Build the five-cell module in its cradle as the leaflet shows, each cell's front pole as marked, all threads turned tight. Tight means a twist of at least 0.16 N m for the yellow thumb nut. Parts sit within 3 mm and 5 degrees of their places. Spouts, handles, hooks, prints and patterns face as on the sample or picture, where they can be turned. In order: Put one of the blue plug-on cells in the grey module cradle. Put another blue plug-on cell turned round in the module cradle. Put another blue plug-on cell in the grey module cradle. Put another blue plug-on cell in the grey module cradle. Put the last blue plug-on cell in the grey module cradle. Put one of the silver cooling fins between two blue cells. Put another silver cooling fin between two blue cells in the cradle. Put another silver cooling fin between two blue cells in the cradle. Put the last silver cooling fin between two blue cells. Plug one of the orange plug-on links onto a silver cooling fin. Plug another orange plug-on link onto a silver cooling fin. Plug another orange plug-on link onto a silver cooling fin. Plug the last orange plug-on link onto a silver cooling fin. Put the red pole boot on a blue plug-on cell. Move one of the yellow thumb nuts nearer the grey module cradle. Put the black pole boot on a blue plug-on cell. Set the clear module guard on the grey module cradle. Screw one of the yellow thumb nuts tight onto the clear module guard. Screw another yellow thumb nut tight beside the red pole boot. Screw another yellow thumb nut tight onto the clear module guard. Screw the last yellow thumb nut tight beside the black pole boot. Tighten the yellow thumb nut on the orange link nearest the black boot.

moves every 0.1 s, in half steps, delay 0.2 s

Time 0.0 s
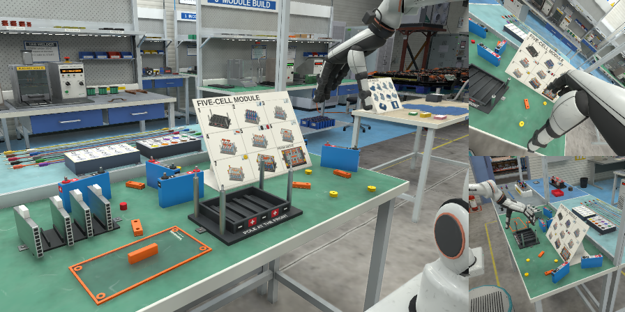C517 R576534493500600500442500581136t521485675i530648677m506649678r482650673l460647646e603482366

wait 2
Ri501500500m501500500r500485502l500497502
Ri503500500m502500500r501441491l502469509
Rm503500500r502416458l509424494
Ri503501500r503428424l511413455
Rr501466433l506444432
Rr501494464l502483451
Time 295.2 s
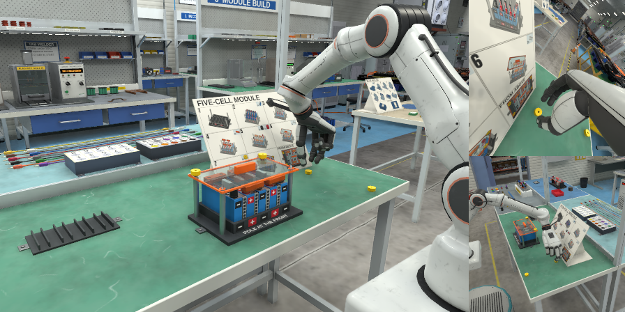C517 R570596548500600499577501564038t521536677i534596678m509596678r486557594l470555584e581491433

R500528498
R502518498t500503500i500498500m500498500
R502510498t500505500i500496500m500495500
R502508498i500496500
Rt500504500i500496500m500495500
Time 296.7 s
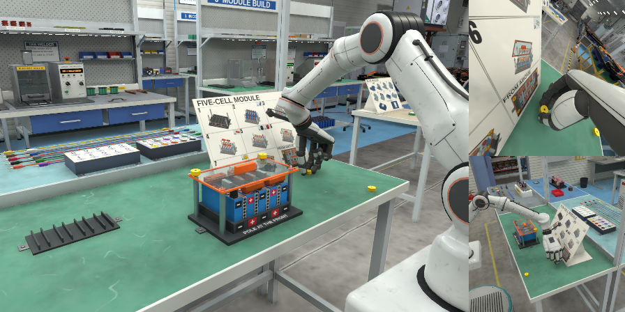C517 R570604548499600500578500563017t521544677i534582678m509583678r486557594l470555584e580494436

R498484492500498500500t502520495i499495497m500491497r500500496l500500496
R495468485500496500500t502524493i498490497m499489496l501500496
R483456461500488502500t502522493i498489496m499489495r500500496l501501496
R473456434500480500500m499488495r500500496l501501496
R470454419500476500500r500500496
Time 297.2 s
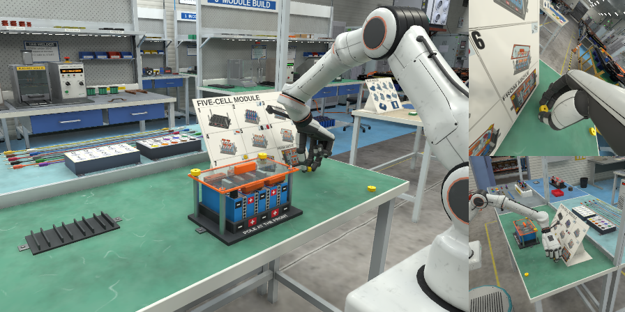C517 R569600546499600500576501565013t521548677i534583678m509583678r486557590l470556581e581492434

R467454413500476500500r500501496l500501497
R466454411500474500500r500501496l500501497
R465456414498474500500
R467456415496476501500t501521493r499501496l500501497
R467456415498476500500
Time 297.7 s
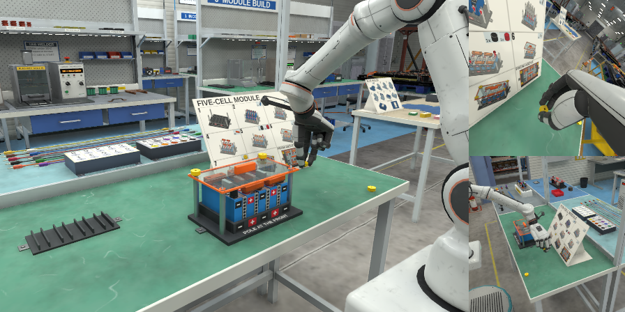C517 R560588524499600501559499581013t521548677i534582678m509582678r486557584l470557576e585476413

R467456413498474500500
R466454411496472501500i498491497r500502498l500501499
R467454415496474501500
R465454414498474500500
R465454414498474500500r499502499
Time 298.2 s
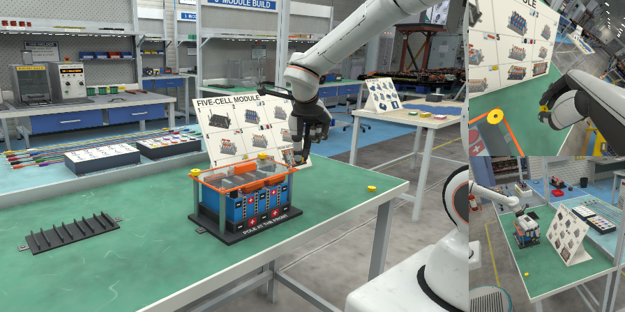C517 R551576500499600501537499593013t521548677i534582678m509582678r486559580l469559573e593467391

R467458415496474501500
R468466421496476501500
R473480432496480501500
R482500457496486501500
R492518483
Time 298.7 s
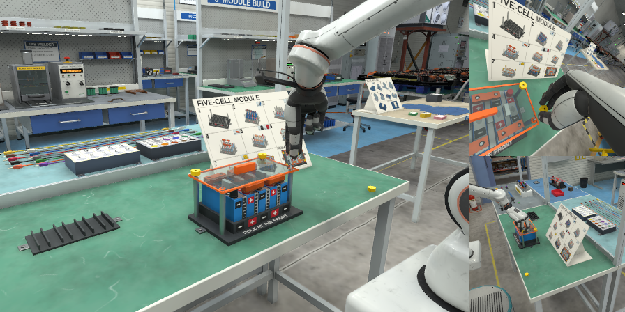C517 R541565476500600501513499599013t521548677i534582678m509583678r485561579l469559573e608465370

R500516498
hold
hold
R500498500
Rt500520494m499488495
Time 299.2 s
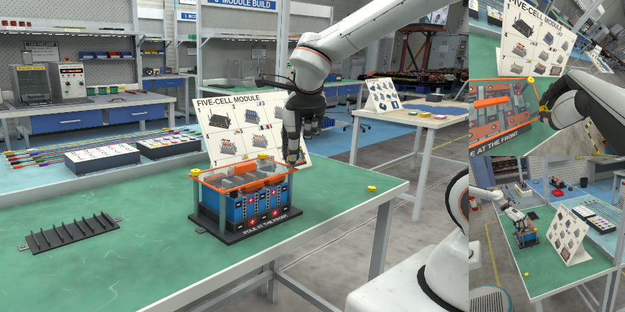C517 R541568473500600500510500599013t521548677i534582678m509583678r485561579l469559573e608465370

hold
hold
hold
R502500502
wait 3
R502506498
R499514496m500488494
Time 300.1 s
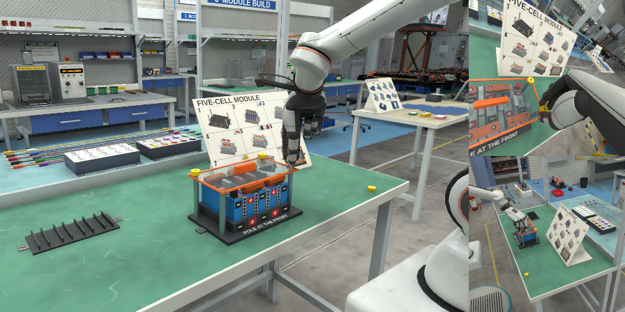C517 R540568474499600500511500599013t521548677i534582678m508582678r485561579l469559573e608465370

R500514498
R502510500
R502508500
R502506500
hold
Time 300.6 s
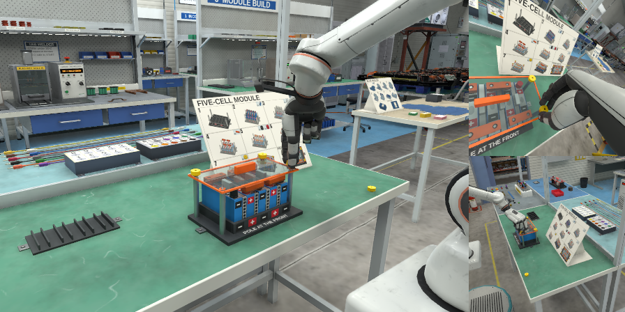C517 R540571473499600500511500599013t521547677i534582678m509582678r485561579l469559573e607465371

Rt501518494i499492497m500489495
Rt501519494
hold
hold
R500502500500506500500t501528490i497488495m499485492
R500504500500516500500t502530489m499484492
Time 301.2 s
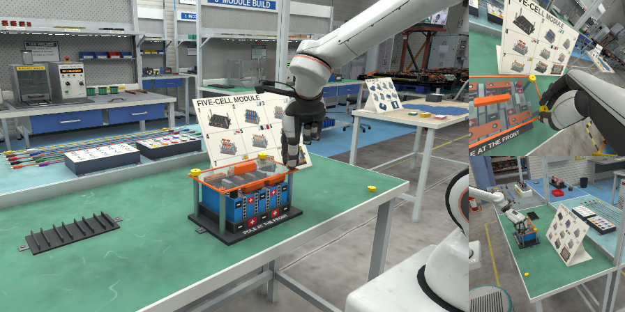C517 R540571473499600500511500599013t521547677i534581678m509582678r485561579l469559573e607465371

R500504500500538500500t502532488i497487495m498483491
R500504500500560500500t503536486i497485494m498481490
R500504500500570500500t504540484i496483493m498480489
R500504500500566498500t503532488i497487495m499484492
R498502498501540496500t501511497i499496499m500494498
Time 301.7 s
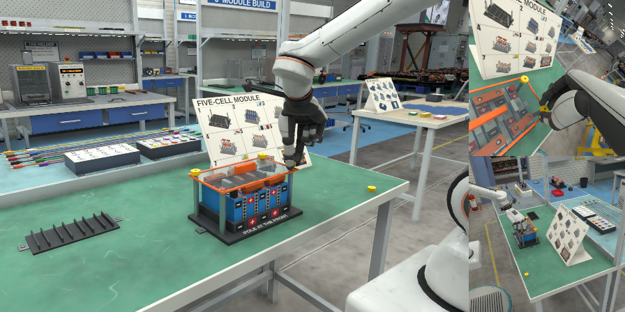C517 R540572473499600500543500590012t520548677i534580677m508581677r485561579l469559573e602465376

R497498497503516493500t500499500i500501500m501500500
R500498498503502495500t500498500i500501500m501501500
R501500504t500497500i500501499m500501499
R498498521500494500500i500502499m500501499
R496498538500490500500t501495500i500506500m500506500r500499502l500499502
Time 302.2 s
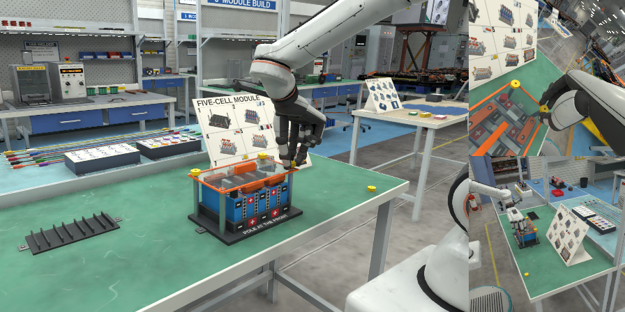C517 R540571473502600503564496577016t520546677i534583678m509584678r485561579l469559573e594466382

R505498544500488500500t502497499i500508501m500508500l500500504
R519500539500486500500t502500499m500506501r500497508l501497507
R532498526502486502500t501503499r500498506l501499504
R541498508502488502500t499506498r500499504l501498507
R540500487502488500500t495506499r501498505l501498504
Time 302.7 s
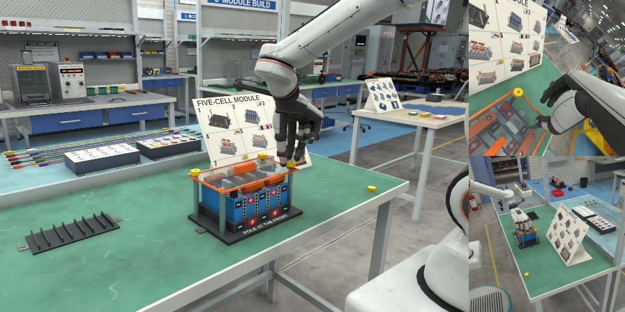C517 R541572483502600502556497583034t525536677i534590678m509591678r486558585l469557578e593466385

R532500468500486498500t490503499l501498504
R511500459500486500500t491497501r500499504l501500502
R491502459500486500500t494493502r500500503l501500502
R471500471500486500500t497492502
R463500488500486500500t500492502r500501502
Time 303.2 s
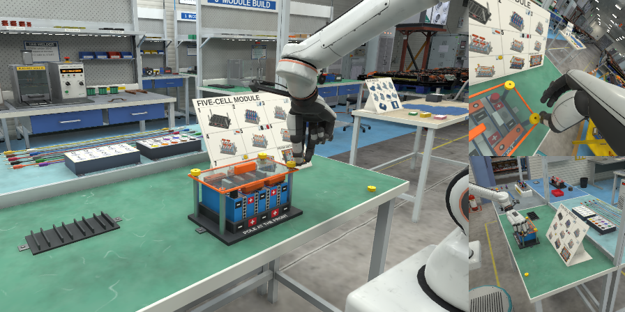C517 R548571478501600503546497589022t519548675i534591678m509592678r486556591l470555584e601465377

R460500507500486500500t504494501
R468500521500488500500t506497501
R481500533500488500500t507501500
R496498540500486502500t506504500
R517498533500488502500t504507499
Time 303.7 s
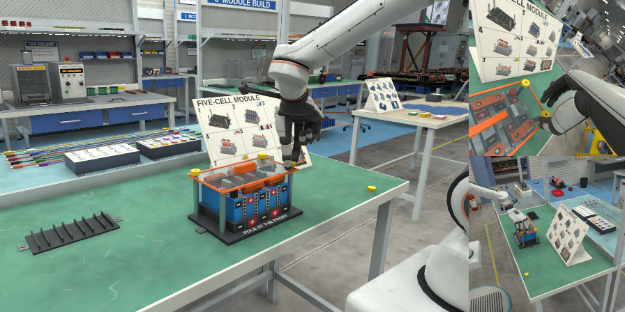C517 R539572478502600503534496594035t518534677i534591678m509591678r486557594l470555585e600465378

R532498524500488502500t501508499
R538498506500486500500t497508499
R540500487500486500500t493505499
R528498469502486500500t491500500
R511500459502486500500t492496501
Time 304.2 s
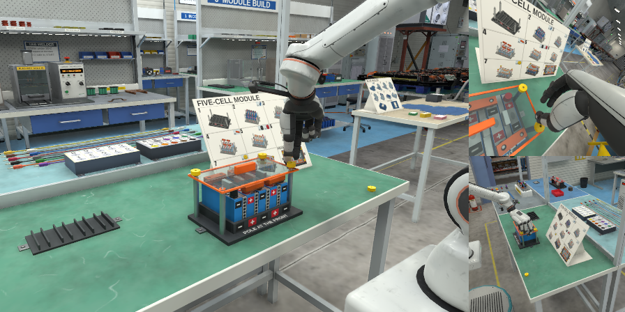C517 R543572484501600503522497597023t528546676i534591678m509592678r486557594l470555585e601465378

R491500459500488500500t495492502
R473502469498488500500t498490502
R463502488498486500500t502490502
R460502503500486500500t506493502i500501500
R467502519500488500500t508498501
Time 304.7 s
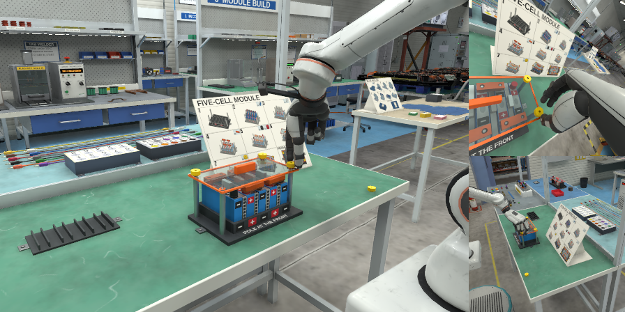C517 R542571476501600503510497599028t514542676i534591678m509591678r486557594l470555585e607465371

R478500531500488502500t508502500
R496500538500488502500t506506499
R516498535500486502500t503508498
R531498522500486502500t499509498
R540498506500488502500t495507499
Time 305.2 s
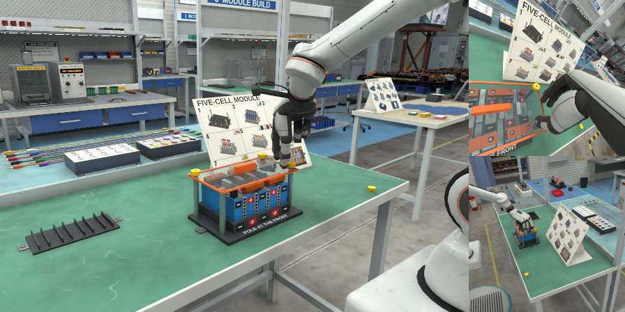C517 R536572482501600503498497600034t526536678i534592678m509591678r486557594l470555585e603465375

R540498485502488500500t490503500
R530498469500486500500t490497501
R510502461500486500500t492492501
R491500459500486500500t496489502
R473500469500486500500t500489502
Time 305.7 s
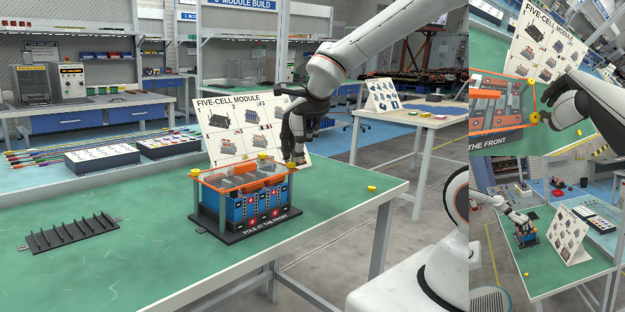C517 R544571481499600503486497599020t520550675i534592678m509591678r486557594l470555585e607465370

R464502483498488500500t504492502
R462502502498488500500t506496501
R465500520500486500500t506500500
R480500531500486502500t506504500
R496498538500488502500t503507499
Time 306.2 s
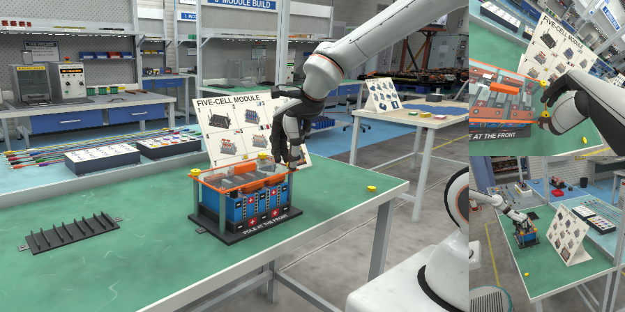C517 R536572476500600503473497596037t518533678i534592678m509591678r486557594l470555585e608465369

R517498533500488502500t500509499
R532500526500486500500t495510498
R542500507500486500500t491506499
R540500487500486502500t489500500
R526500468500488502500t493495501
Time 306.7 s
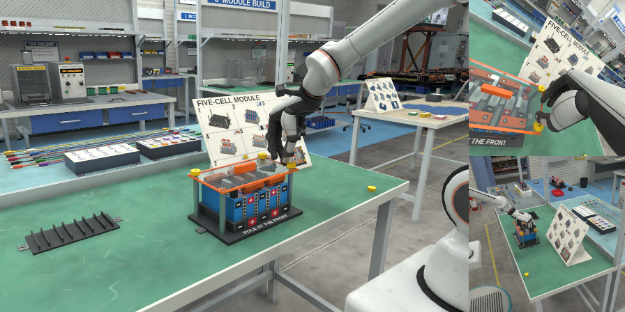C517 R537572484499600503461497592024t527546676i534592678m509591678r486557594l470555585e604465373

R509500459500488500500t496493501
R491500461500486498500t499491502
R481502467498488498500t504497502i500498500m500497500
R489504478496494499500t507498501i500496500m500495500
R503506487493498497500t507502500i500496500m500495500
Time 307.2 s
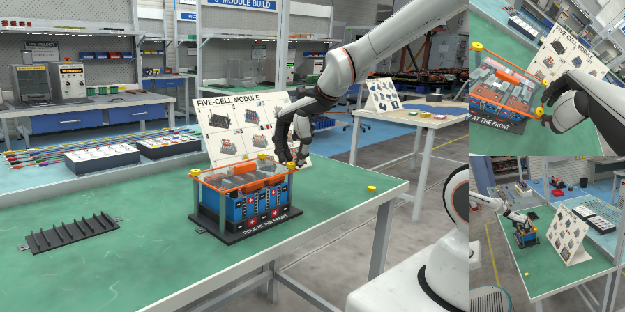C517 R541571476499600503450497587029t513541676i534592678m509591678r486557594l470555585e608465366

R507504494i500496500m500495500
R504500499i500496500m500495500
Ri500495500m500495500
Ri499495500m500495500
Ri499495500m500500499
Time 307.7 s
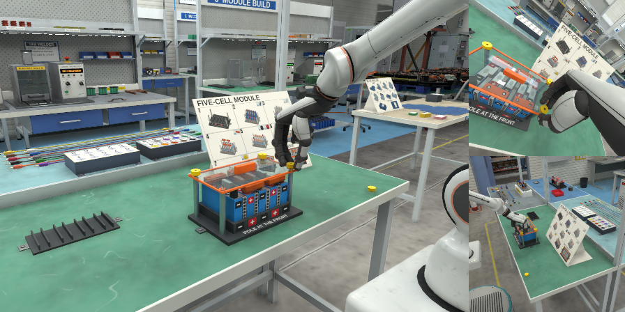C517 R540572473500600500449500586021t521542676i534586678m509584678r486557594l470555585e609465366

Rt501504499i499498499m500497498
Rt502516496i499493497m500492496r500500497l500501497
Rt503531490i497486494m499485493r500500496l501500496
Rt504539484i496481492m499480490r500500496l501501496
Rt503531488i497484494m499484492r500500496l501501496
R502498500500502500500t502525491i498486495m499486494r500500496l501501496
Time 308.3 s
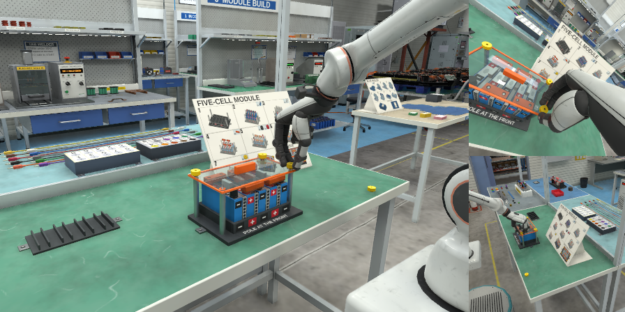C517 R540573473500600500449500586014t522546676i534582678m509581677r486557591l470556582e608465366

R502498500500514500500r499500496
R500500500500526500500r499501496l500501497
R500500500500530500500t501527490i496485494m500485493r500501496l500501497
R500500500500530500500t502531488i496483494m500484492r500501496l500501497
R500500500500534498500t502537485i496480492m499481490r500501497l500501497
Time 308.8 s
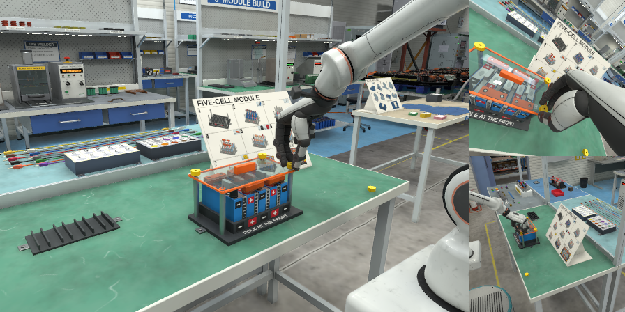C517 R541573473500600500458500591012t523547676i534582677m508580677r486557585l470557577e609465366

R500500500500544498500r499501497
R500500500500550500500i496481492r499502498l500501498
R502500500500556500500
R500498500500564498500
R500498500500570498500r500502499
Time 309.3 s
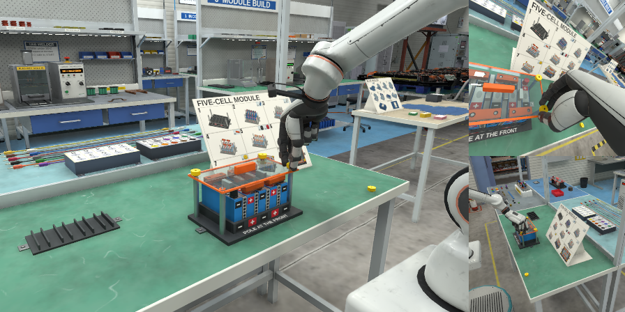C517 R541573473499600500494500600012t522547676i535581677m509580677r486559580l469559573e609465369

R500498500500574498500
R500498500500558498500
R500498500498526498500
hold
hold
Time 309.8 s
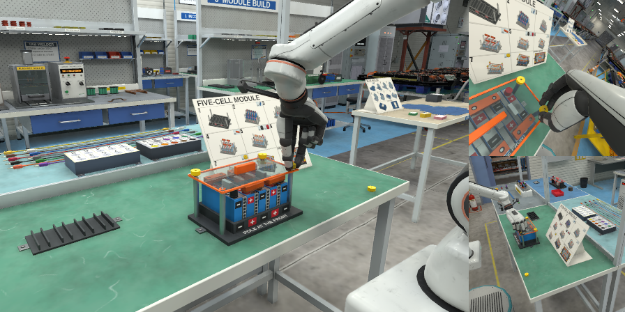C517 R541573473500600501552499585012t520547676i534581677m509581677r486561579l469559572e598465379

R502498500500532500500
R502498500500564500500
R502498500500572500500t505535486i496484494m499482491
R502498500498568500500m499481491
R502498500498542498500t507537485i496483493m499479490
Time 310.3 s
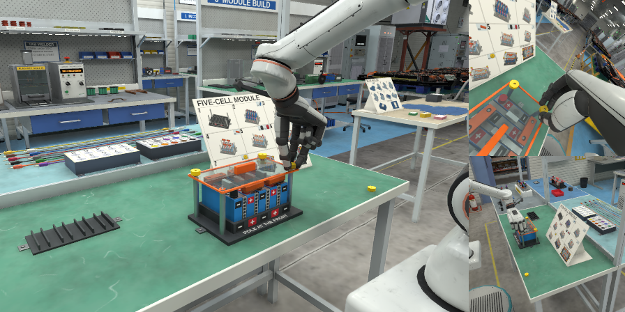C517 R541573473500600500573500569012t520547676i534581677m509581677r486561579l469559572e592466385

R502500500t508537485m499478489
Rt509537485
hold
R502498500500504502500
R502498500500516502500t509538485
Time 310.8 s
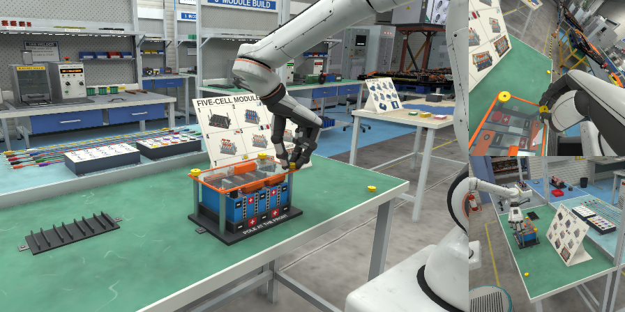C517 R541573473501600500590499543013t518547676i535580677m510582678r486561579l469559572e584468391

R500500500500526500500
R500500500500532500500t510538484
R502500500500532500500
R502500500498520500500t513538484m496476487
hold
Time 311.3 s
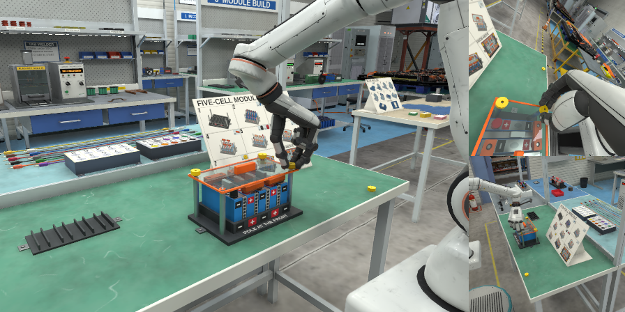C517 R541572473501600500596499528013t517547675i535580677m511583678r486561579l469559572e581470395

R502500498500502502500
Rt515538484
hold
hold
Ri495482493m500480490
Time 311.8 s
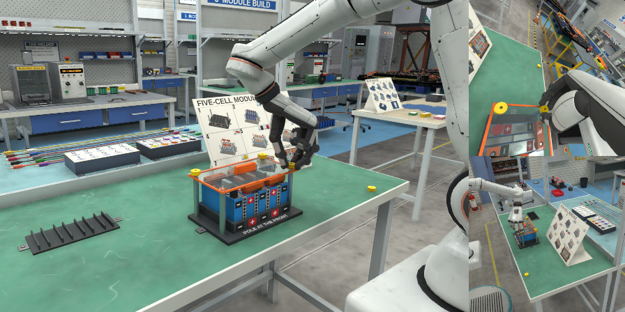C517 R540573473500600500598500519011t517548675i535581677m507580677r486561579l469559572e580471396

R502498502500510500500
R502498502500526500500
R504498501500536500500t515537484i495481492
R504498499500538500500
R504498499498540500500
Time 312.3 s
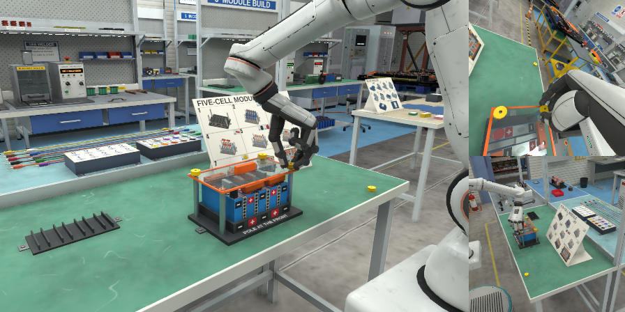C517 R540573473500600500600500508010t517548675i534580677m505580677r486561579l469559572e578472398

R503498497498540500500
R503498497500532500500
hold
hold
R503498497498518502500
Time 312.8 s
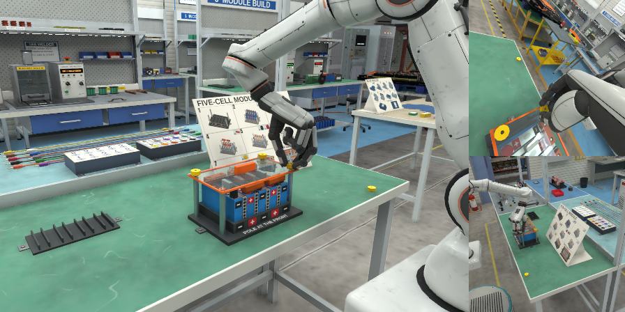C517 R540572474501600500597499477010t520549675i534579677m505580677r486561579l469559572e574475405

R503498497498530502500t510527491i497487495m502484492
R502498498500518500500t503510498i499495499m501494498
R502498498500496500500t501500500i500501500m499500500
R502498498500480500500t501499500i500502500m499500500
R502498498500470500500t501499499i500503499m499501499
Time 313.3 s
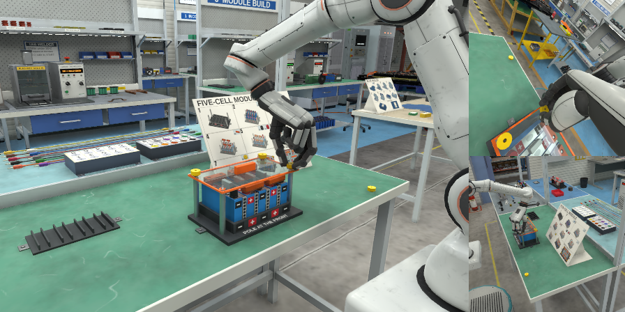C517 R541572474500600500594500466011t518547676i534579677m506582678r486561579l469559572e574477407

R502498498500464500500t501499499i500502499m500502499
R502496498500466500500t501495500i500507500m500508500r500499502l500499502
R502496498502480500500t501489501i500515501m502514501
Rt502490501i499514501m503511500r500497509l501497507
Rt501496501i499508501m503506500r500498506l501498505
